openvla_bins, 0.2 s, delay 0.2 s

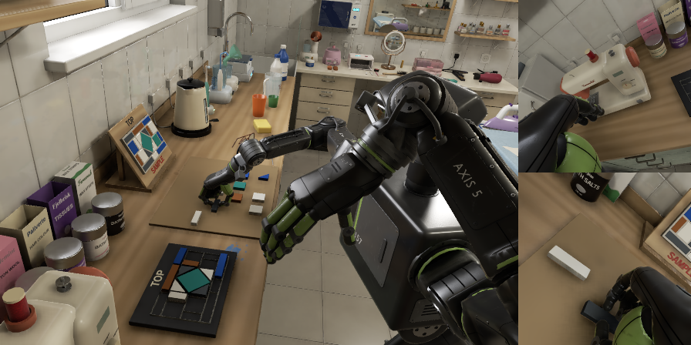R -137 107 1258, -7 88 48, -99 -12 8, 5, tips 18 32 106, 19 60 108, 7 44 68, -10 40 60, -21 40 55. L 69 94 546, -7 87 48, 98 -3 20, 96, tips 15 12 123, 21 -106 124, 4 -106 125, -13 -107 122, -28 -104 102. Base. Camera 725, 7 -87 -48

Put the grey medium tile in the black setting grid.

128 124 122 128 128 128 0 128 128 128 128 128 128 128 128 127 128 128 128 128 128 127 128 128 128 128 128 128 255 128 128 128 128 128 128 128 128 128 128 128 128 128 128 128 128 128 128
